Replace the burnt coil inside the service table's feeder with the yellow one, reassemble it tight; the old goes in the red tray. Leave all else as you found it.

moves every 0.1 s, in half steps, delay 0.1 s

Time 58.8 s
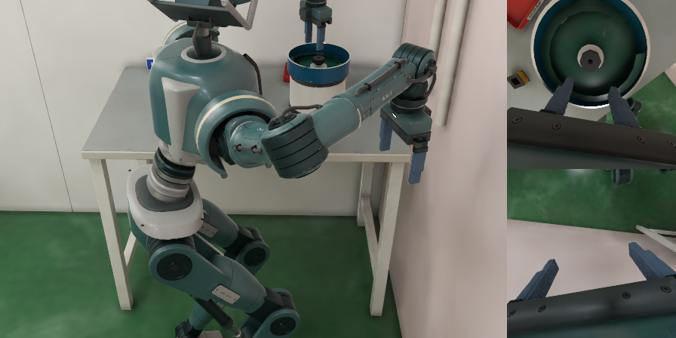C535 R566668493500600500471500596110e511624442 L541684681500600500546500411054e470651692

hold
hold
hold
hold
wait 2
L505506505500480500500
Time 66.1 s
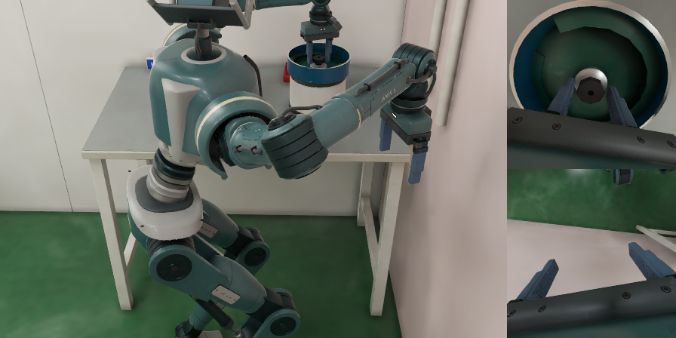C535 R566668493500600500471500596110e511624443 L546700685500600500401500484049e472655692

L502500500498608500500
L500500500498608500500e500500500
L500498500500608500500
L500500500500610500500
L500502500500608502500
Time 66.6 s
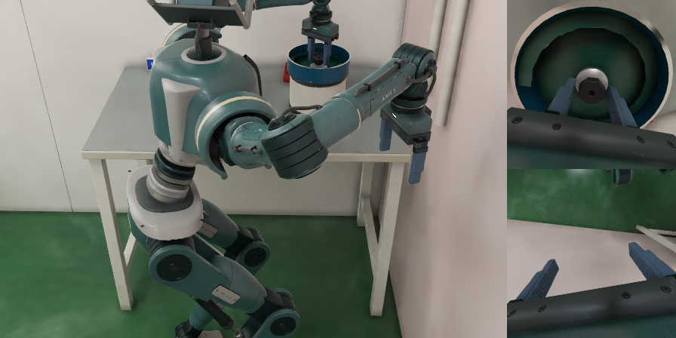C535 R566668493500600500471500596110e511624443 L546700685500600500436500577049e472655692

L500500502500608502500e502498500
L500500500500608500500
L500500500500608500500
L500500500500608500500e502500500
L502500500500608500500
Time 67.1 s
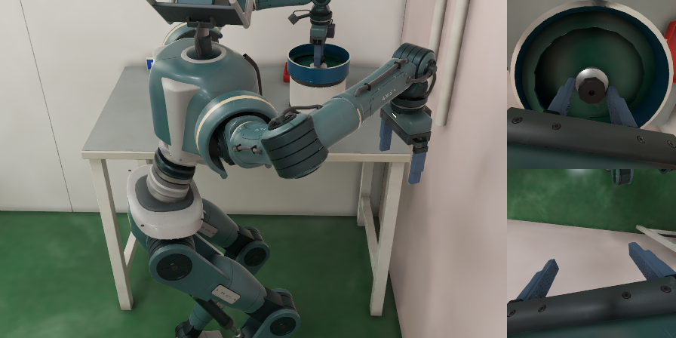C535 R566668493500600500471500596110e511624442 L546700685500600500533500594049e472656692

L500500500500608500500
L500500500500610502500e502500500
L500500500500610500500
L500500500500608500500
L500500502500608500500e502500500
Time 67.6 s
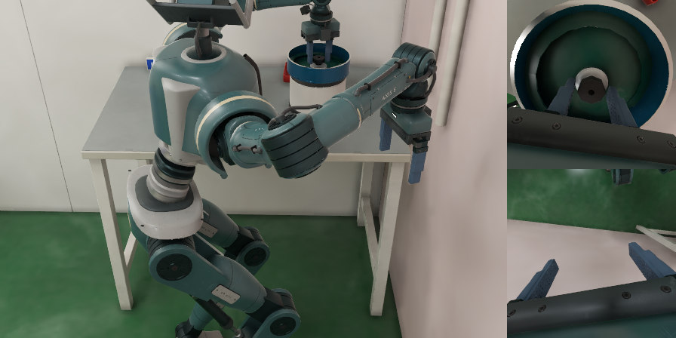C535 R566668493500600500471500596110e511624442 L546700685500600500598500519049e472656692

L502500500500608502500
L500500500500596500478
L500500500500540500500
L500500500500474500500e502496500
L500500500500428500500
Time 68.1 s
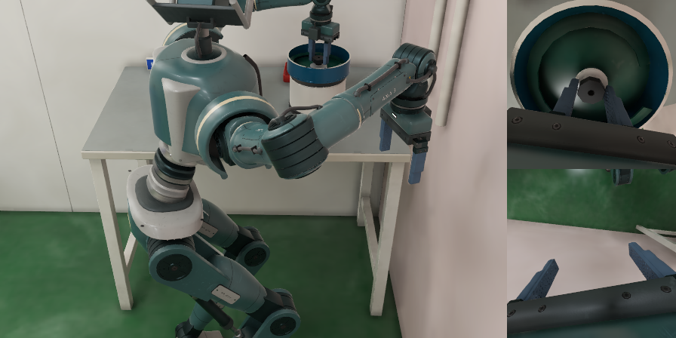C535 R566668493500600500471500596110e511624442 L546700686500600500582500443037e472656692

L500500500500402500500
L500500500500392500500e502496500
L500500500500392500500
L500500500500390500500
L500500500502392500500
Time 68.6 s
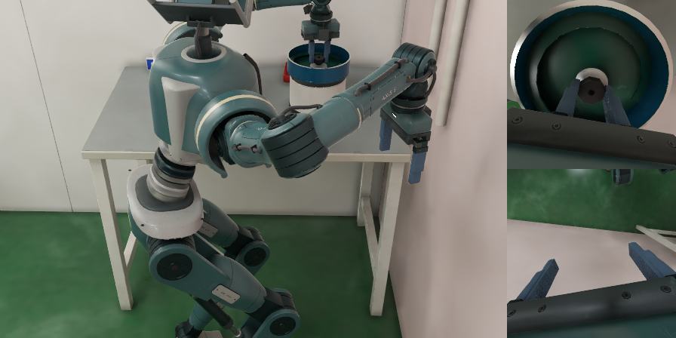C535 R566668493500600500471500596110e511624442 L546700686500600500597500526036e472655692

L500500500502392500500e498492498
L502500500502390500500
L502500500502390500500
L500500500502394500500
L500500500502392500500
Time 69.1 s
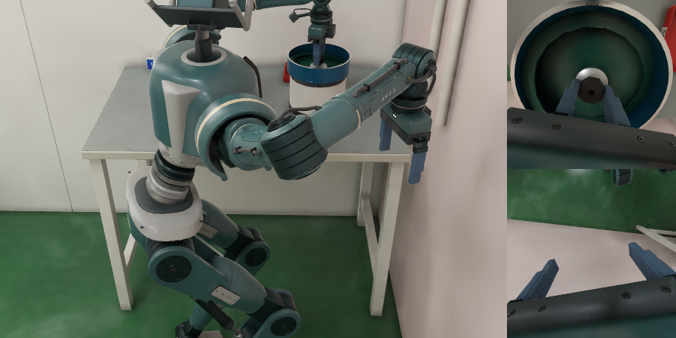C535 R566668493500600500471500596110e511625443 L546700686500600499527501596036e472655692

L500500500502390500500e500492500
L500500500502392500500
L500500500502392500500
L500500500502390500500
L500500500502392502500
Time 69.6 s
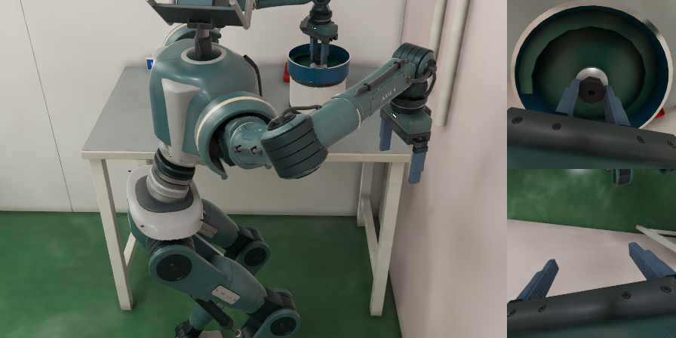C535 R566668493500600500471500596110e511624443 L546700686500600499431501572036e472655692

L500500500502392502500e504496499
L500500500502390502500
L500500500502390502500
L500500500502392502500e502492498
L500500500502392502500
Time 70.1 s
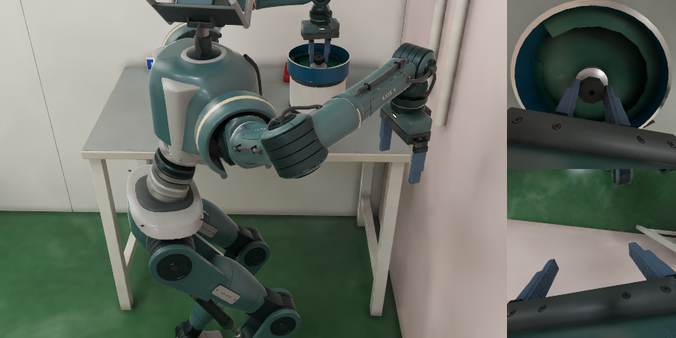C535 R566668493500600500471500596110e511624442 L546700686501600499403500477036e472655692

L500500500500400502500
L500500500500438502500
L500500500500478502500
hold
hold
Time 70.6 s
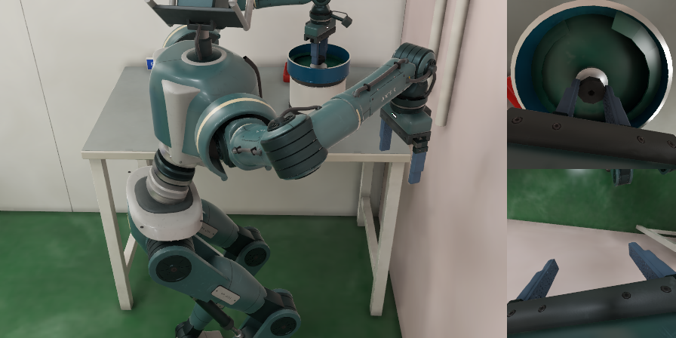C535 R566668493500600500471500596110e511624443 L546700686500600500439500421036e472654692

L500500500500524502513
L500500500500552502500
L500500500500578502500
L500500500500598500500e498496500
L500500500500606500500
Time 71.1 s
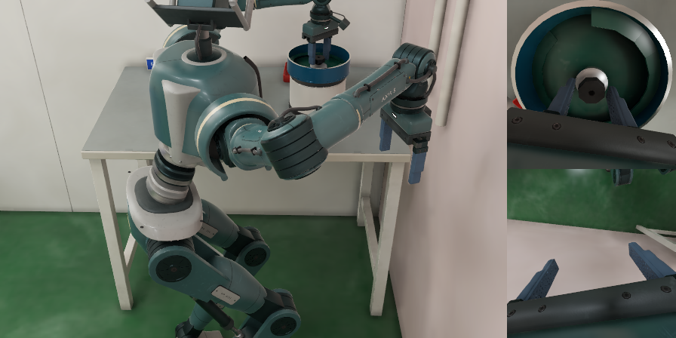C535 R566668493500600500471500596110e511625443 L546699685500600500415500447049e472654692

L500500500500608500500
L500502500500608502500
L500500500500610502500
L500500500500610500500e500498500
L500500500500608500500
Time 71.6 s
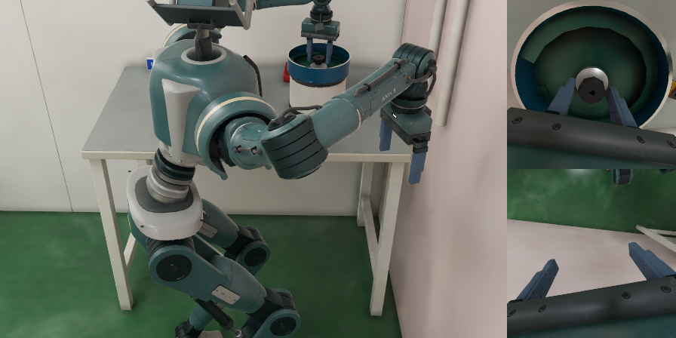C535 R566668493500600500471500596110e511624443 L546700685500600500411500545049e472655692

L500498500500608500500
L500500500500610502500
L500500500500610502500e500500500
L500500500498610500500
L500500500498608500500
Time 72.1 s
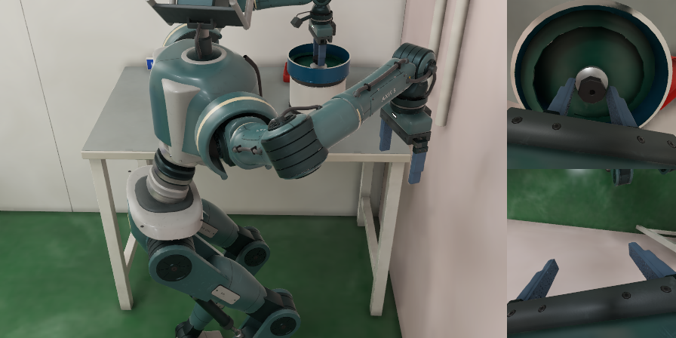C535 R566668493500600500471500596110e511624443 L546699685500600500494500600049e472655692

L500500500500608500500e502500500
L500500500500610500500
L500500500500610500500
L500500500500610500500e502498500
L500500500500608500500
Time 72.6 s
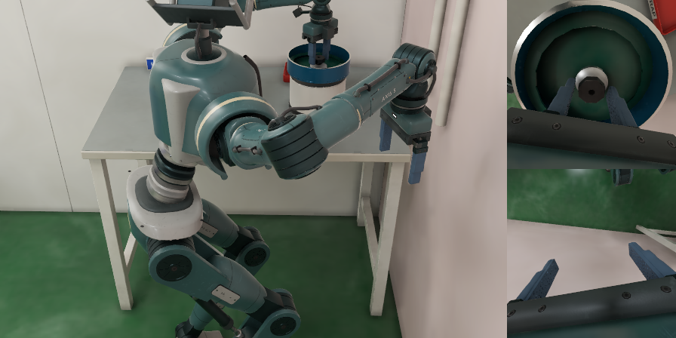C535 R566668493500600500471500596110e511624443 L546699685500600500583500556049e472656692

L500500500500610500500
L500500500500610500500
L500500500500608500500e502498500
L500500500500598500478
L500500500500540500500
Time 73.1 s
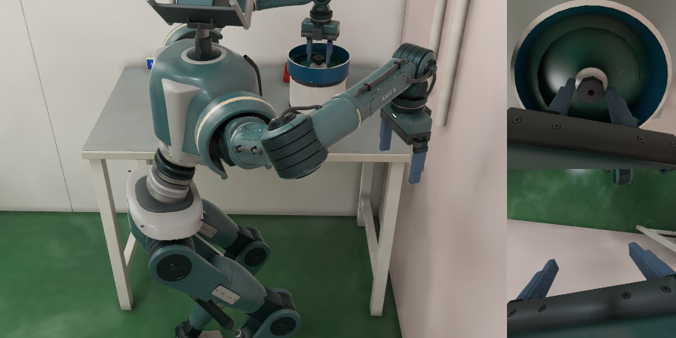C535 R566668493500600500471500596110e511624443 L546700685500600500590500457049e472656692

L500500500500474500500
L500500500500428500500
L500500500500402500500e502496500
L500500500502392500500
L500500500502390500500
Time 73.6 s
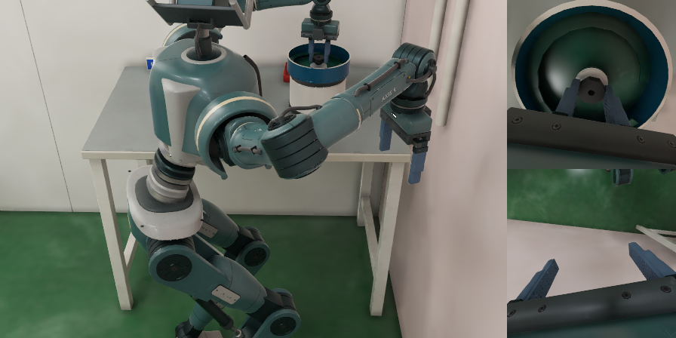C535 R566668493500600500471500596110e511624443 L546699686500600499598500482036e472656692

L500500500500388500500e502498500
L500500500502390500500
L500500500502390500500
L500500500502390500500e502496500
L500500500502392500500
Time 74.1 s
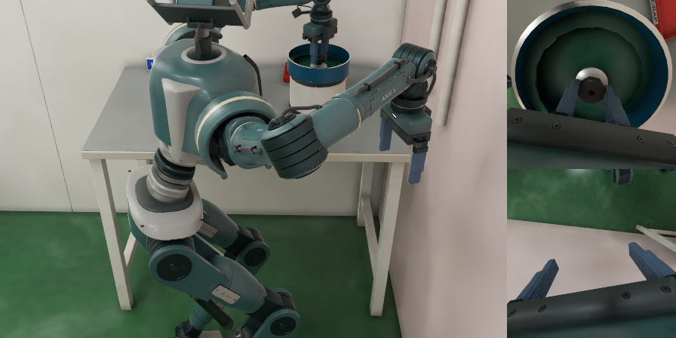C535 R566668493500600500471500596110e511624443 L546699686500600499564500576036e472656692

L500500500502392500500
L500500500502390500500e502498500
L500500500502390500500
L500500500502390500500
L500500500502392500500e504496499
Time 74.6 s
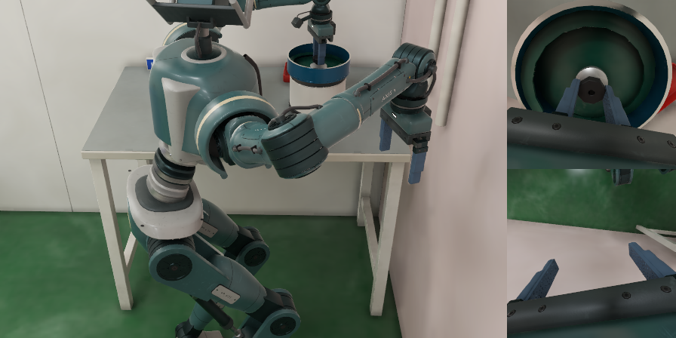C535 R566668493500600500471500596110e511624442 L546699686500600499467501594036e472655692

L500500500502392500500
L500500500502390500500
L500500500502390500500e504496499
L500500500502392502500
L500500500502392502500
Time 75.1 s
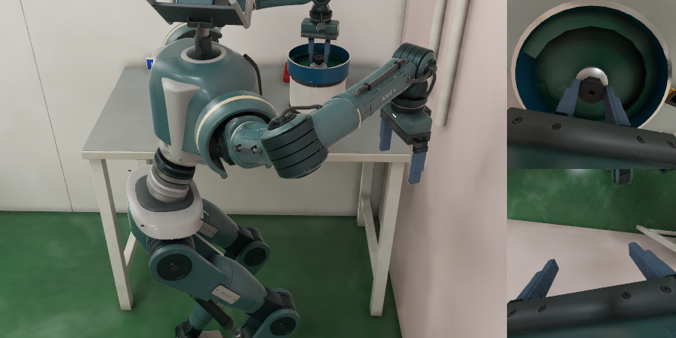C535 R566668493500600500471500596110e511624442 L546699686501600500402501519036e472655692

L500500500502390500500e502496500
L500500500502390500500
L500500500500398502500
L500500500500436502500
hold
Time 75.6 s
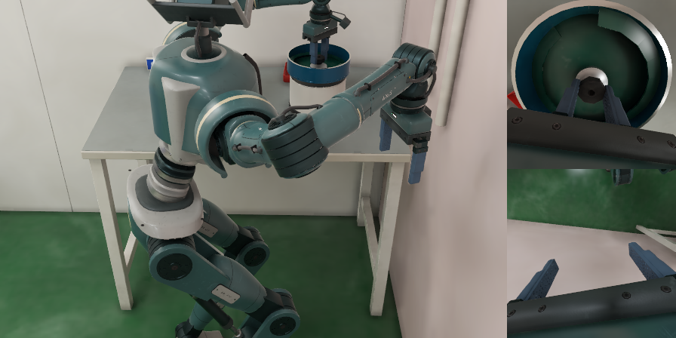C535 R566668493500600500471500596110e511624442 L546699686500600500432500426036e472654692

hold
hold
L500500500500522500513
L500500500500550500500e498492498
L500500500500578502500
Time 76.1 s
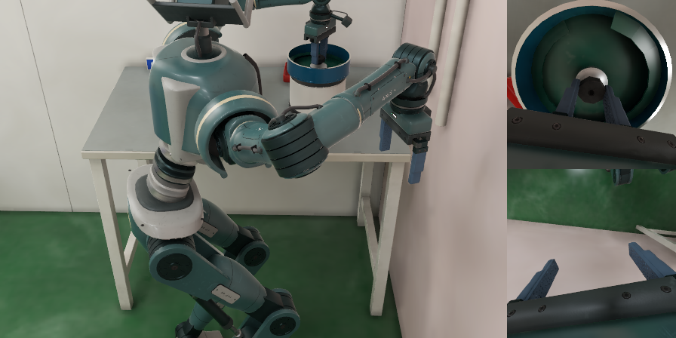C535 R566668493500600500471500596110e511624442 L546699686501600500435500424038e472655692

L500498500500598502500
L500498500500606500500
L500500500500608500500
L500502500500608502500e500498500
L500500500500608502500
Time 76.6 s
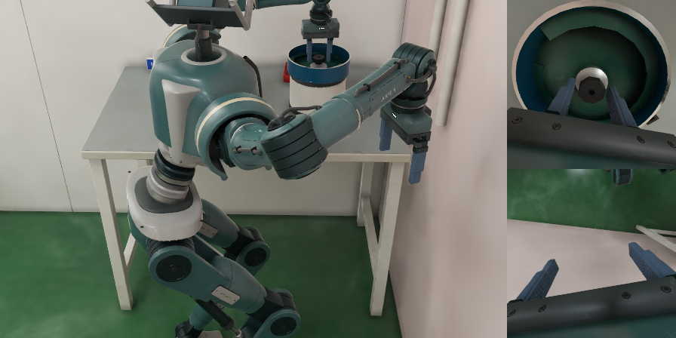C535 R566668493500600500471500596110e511624443 L546699685500600500400500504049e472655692

L500500500500608500500
L500500500500610500500
L500500502500608500500
L500500500500608500500e500496500
L500500500500610502500
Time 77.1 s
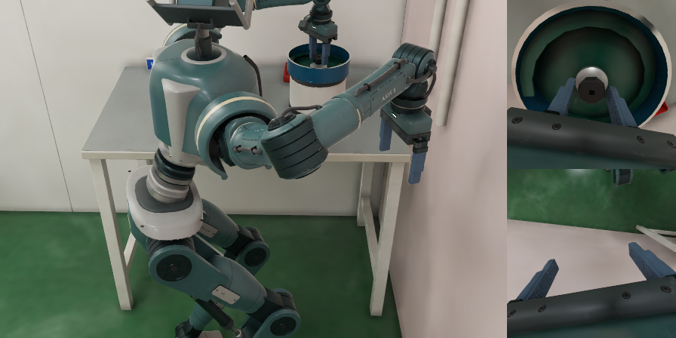C535 R566668493500600500471500596110e511624443 L546699686500600500452500588049e472655692

L500500500500610502500
L500500500498608500500
L500500500498608500500
L500500500500608500500e502498500
L500500500500608500500
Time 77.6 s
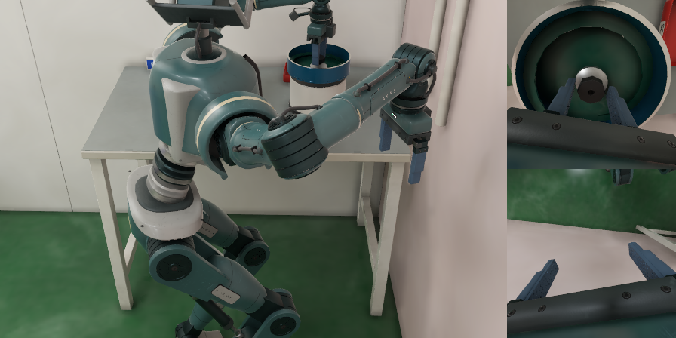C535 R566668493500600500471500596110e511624443 L546699686500600499552500586049e472656692

L500500500500610500500
L500500500500610500500
L500500500500610500500e502498500
L500500500500608500500
L500500500500608500500
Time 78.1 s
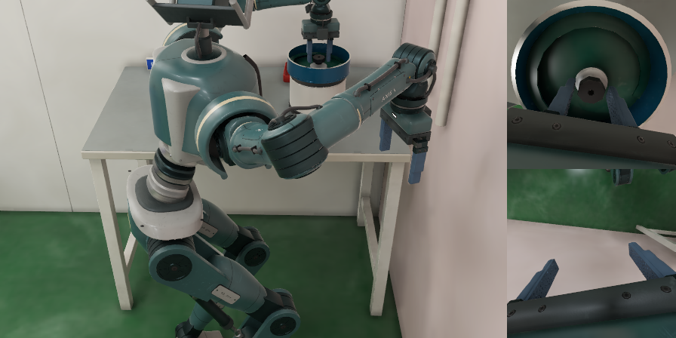C535 R566668493500600500471500596110e511624443 L546699686500600499600500498049e472656692

L500500500500596500478
L500500500500540500500e502496500
L500500500500474500500
L500500500500426500500
L500500500502402500500
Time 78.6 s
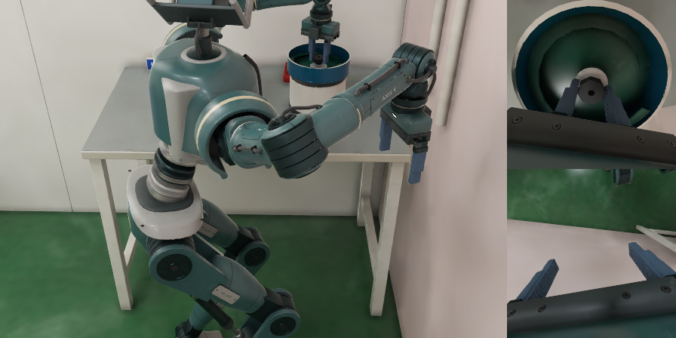C535 R566668493500600500471500596110e511624442 L546699686500600499587500450036e472656692

L500500500502394500500e502496500
L500500500500390500500
L500500500500392500500
L502500500502392500500e502498500
L502500500502390500500
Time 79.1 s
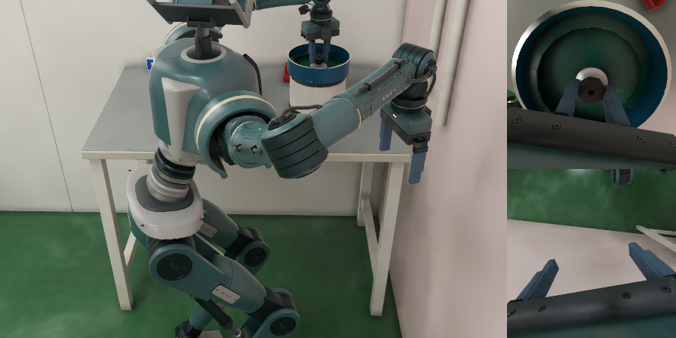C535 R566668493500600500471500596110e511624442 L546699686500600499589500545036e472656692

L502500500502390500500
L502500500502392500500e496492499
L502500500502390500500
L502500500502390500500
L502500500502392500500
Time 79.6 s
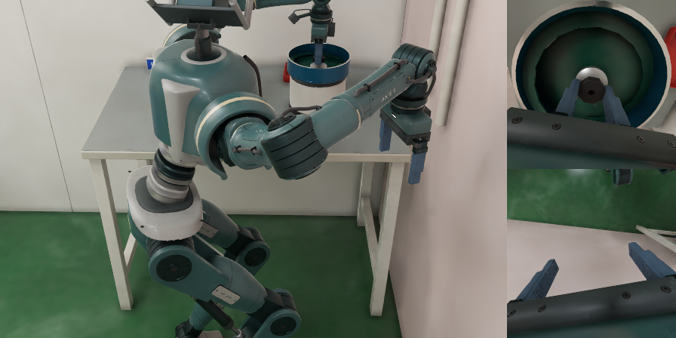C535 R566668493500600500471500596110e511624443 L546699686500600499506501600036e472655692

L502500500502392500500
L502500500502392500500e502496500
L500500500502390500500
L500500500502390500500
L500500500502390500500e504498499
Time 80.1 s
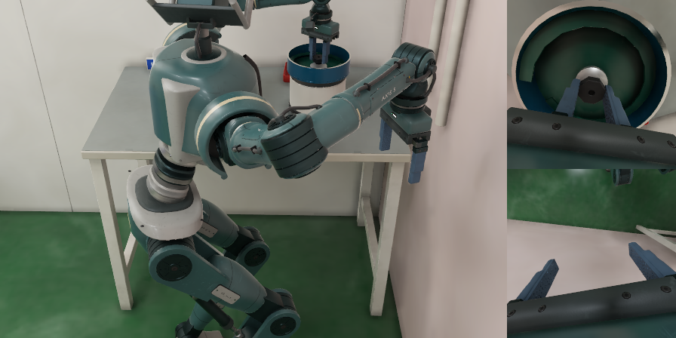C535 R566668493500600500471500596110e511624443 L546699685500600499418501557036e472654692

L500500500502392500500
L500500500502392500500
L500500500502392502500e504496499
L500500500502390502500
L500500500502400502500
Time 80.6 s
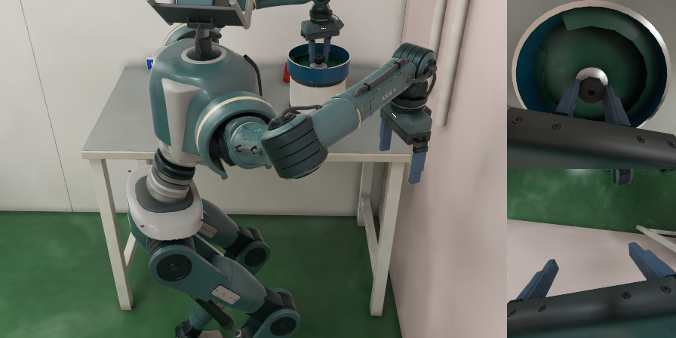C535 R566668493500600500471500596110e511624443 L546699685500600499410500457036e472654692

L500500500502436502500
hold
hold
hold
L500500500500524502513e500490498
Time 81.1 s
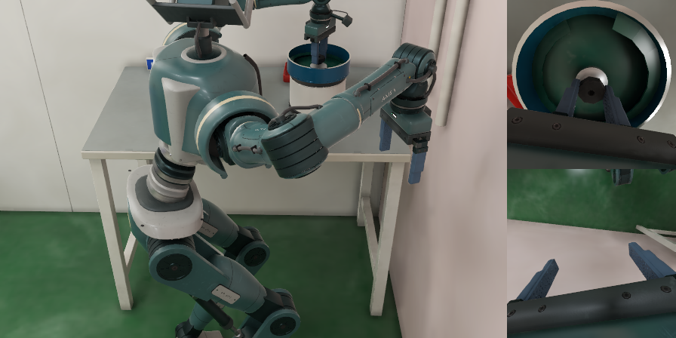C535 R566668493500600500471500596110e511624442 L546699685500600500440500420036e472654692

L500500500500550502500
L500500500502576502500
L500500502500598500500
L500500500500606500500
L500500500500608502500
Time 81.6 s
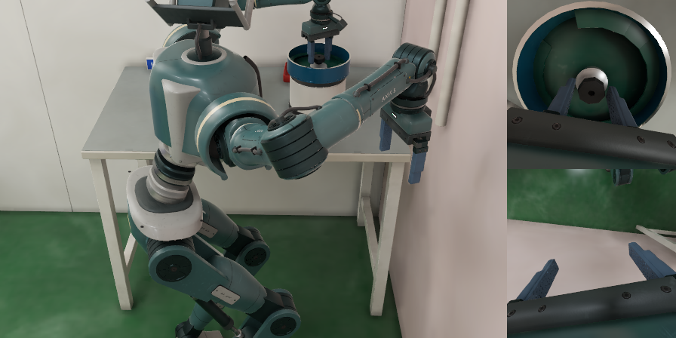C535 R566668493500600500471500596110e511624443 L546699685500600500407500463049e472654692

L500500500500610502500e500498500
L500500500500608500500
L500500500500608500500
L500500500500608502500
L500500500500610500500e500498500
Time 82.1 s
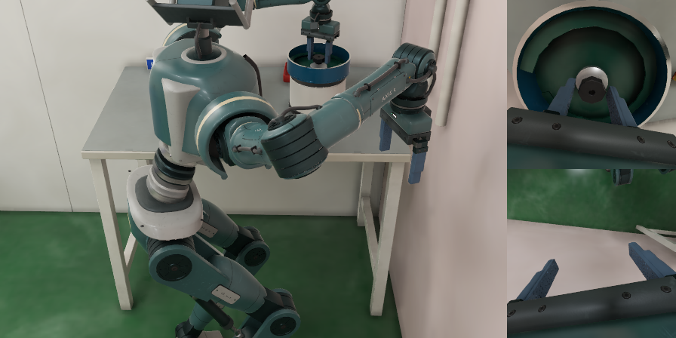C535 R566668493500600500471500596110e511624443 L546699685500600500421500561049e472655692

L500500500498610500500
L500500500500608500500
L500500500500608502500
L500500500500608502500e502500500
L500500500500608500500
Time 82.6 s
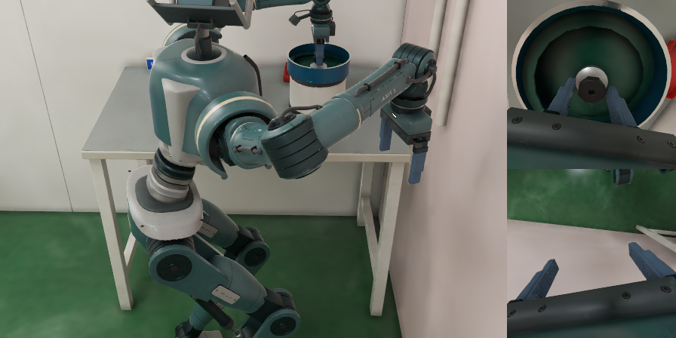C535 R566668493500600500471500596110e511624443 L546699686500600500512500599049e472655692

L500500500500610500500
L500500500500608500500e502500500
L500500500500608500500
L500500500500608500500
L500500500500610502500e504498499
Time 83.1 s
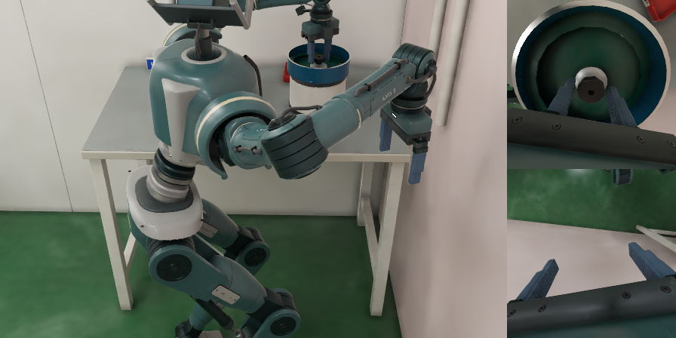C535 R566668493500600500471500596110e511624443 L546699686501600500591500541049e472655692

L500500500500610502500
L500500500500608500500
L498502500500596500478
L500500500500540500500
L500500500500474500500e502494500
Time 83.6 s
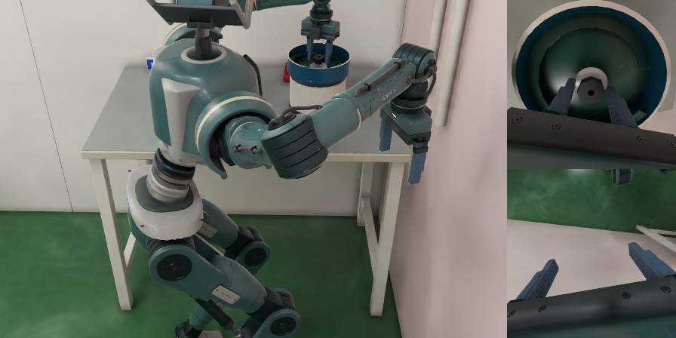C535 R566668493500600500471500596110e511624443 L546699686500600500583500445049e472656692

L500500500500426500500
L500500500500402500500
L500500500500394500500
L500500500500392500500e498492498
L500500500500390500500
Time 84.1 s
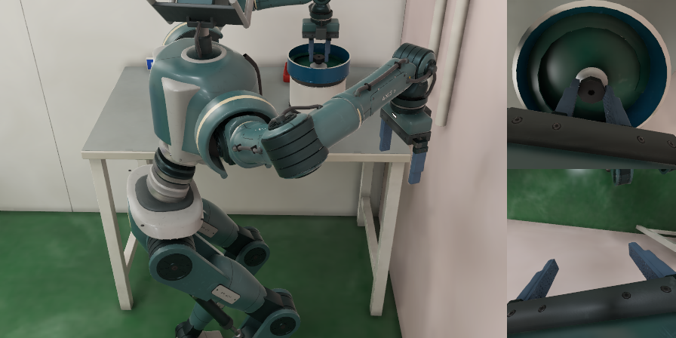C535 R566668493500600500471500596110e511624442 L546699686500600500600500506037e472656692

L502500500502390500500
L502500500502392498500
L500500500500392498500
L500500500500390500500e496494501
L500500500502390500500
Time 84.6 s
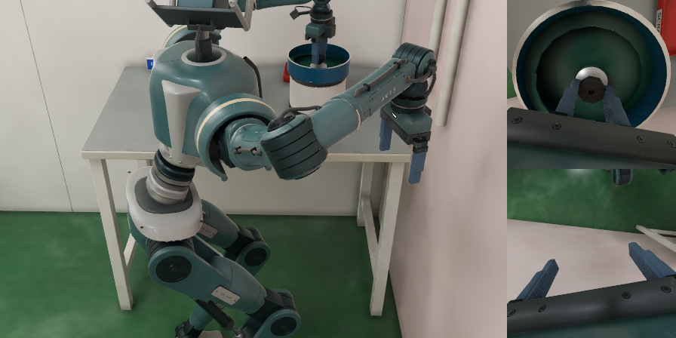C535 R566668493500600500471500596110e511625443 L546699685500600500546500589036e472655692

L500500500502392498500
L500500500502392498500
L500500500502392500500
L500500500502392500500e502496500
L500500500502390500500
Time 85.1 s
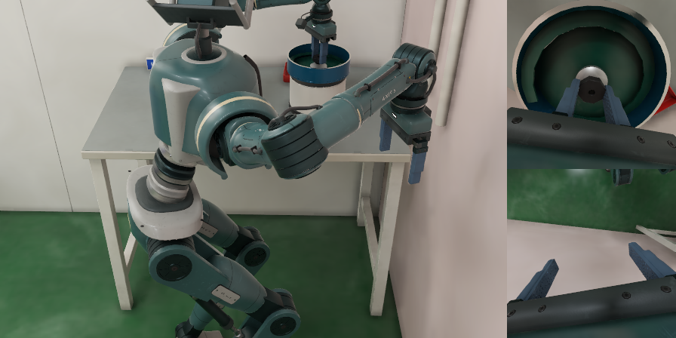C535 R566668493500600500471500596110e511624443 L546699686500600500447500585036e472655692

L500500500502392500500
L500500500502392500500e502496500
L500500500502390500500
L500500500502390500500
L500500500502392500500e498494498
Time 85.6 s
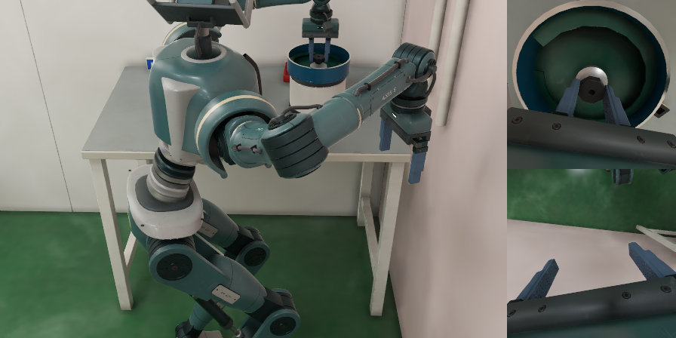C535 R566668493500600500471500596110e511624442 L546699686500600499400500498036e472654692

L500500500502392500500
L502500500502398500500
L502500500502436502500
L502500500502478502500
hold
